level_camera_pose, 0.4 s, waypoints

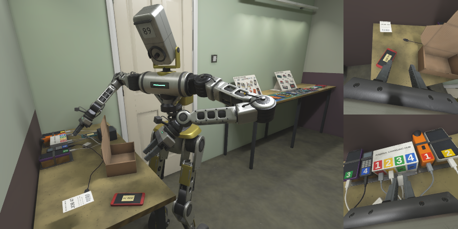R -639 446 1118, -60 70 -39, -54 1 84, 15. L -112 369 673, -75 64 -17, -22 0 98, 46. Base. Camera 523, -1 29 96, 100 3 0
R340612529440570461446501584015 L472592418425564483478500598046 B500500500

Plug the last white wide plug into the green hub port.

R336616528440570461446500584000
